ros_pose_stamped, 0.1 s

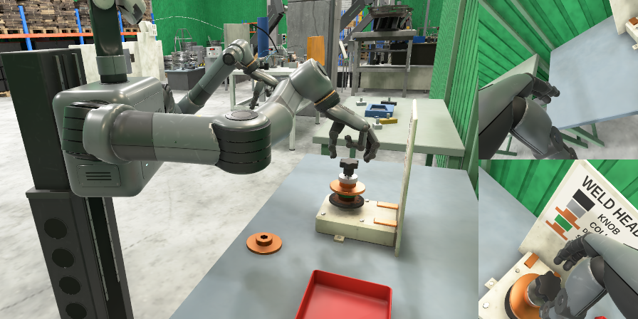R 625 28 204, 1 1 -100, 97 -25 0, 64, tips 16 6 124, 27 87 125, 6 88 124, -13 40 66. L 421 435 252, 0 0 -100, -100 0 0, 96, tips 17 13 122, 29 -106 123, 6 -107 125, -13 -40 67. Base. Camera 416 -822 501, -8 94 -34, 100 7 -4
right_pose: {position: {x: 0.6249, y: 0.0282, z: 0.2043}, orientation: {x: -0.790, y: -0.613, z: -0.006, w: 0.002}}
right_gripper: {position: 0.0645}
right_thumb: {thumb_x: 0.0163, thumb_y: 0.0062, thumb_z: 0.1236}
right_index: {index_x: 0.0272, index_y: 0.0866, index_z: 0.1251}
right_middle: {middle_x: 0.0056, middle_y: 0.0876, middle_z: 0.1241}
right_ring: {ring_x: -0.0131, ring_y: 0.0402, ring_z: 0.0664}
left_pose: {position: {x: 0.4209, y: 0.4353, z: 0.2518}, orientation: {x: -0.707, y: 0.707, z: 0.000, w: 0.000}}
left_gripper: {position: 0.0960}
left_thumb: {thumb_x: 0.0169, thumb_y: 0.0130, thumb_z: 0.1218}
left_index: {index_x: 0.0291, index_y: -0.1061, index_z: 0.1235}
left_middle: {middle_x: 0.0056, middle_y: -0.1070, middle_z: 0.1246}
left_ring: {ring_x: -0.0131, ring_y: -0.0403, ring_z: 0.0669}
base: {forward: 0.0000, left: 0.0000, turn_left: 0.000}

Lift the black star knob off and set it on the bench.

right_pose: {position: {x: 0.6254, y: 0.0293, z: 0.1921}, orientation: {x: -0.785, y: -0.620, z: -0.005, w: 0.002}}
right_gripper: {position: 0.0568}
right_thumb: {thumb_x: 0.0163, thumb_y: 0.0102, thumb_z: 0.1236}
right_index: {index_x: 0.0272, index_y: 0.0837, index_z: 0.1251}
right_middle: {middle_x: 0.0056, middle_y: 0.0826, middle_z: 0.1251}
right_ring: {ring_x: -0.0131, ring_y: 0.0402, ring_z: 0.0662}
left_pose: {position: {x: 0.4209, y: 0.4363, z: 0.2513}, orientation: {x: -0.707, y: 0.707, z: 0.000, w: 0.000}}
left_thumb: {thumb_x: 0.0169, thumb_y: 0.0127, thumb_z: 0.1219}
left_ring: {ring_x: -0.0129, ring_y: -0.0395, ring_z: 0.0670}
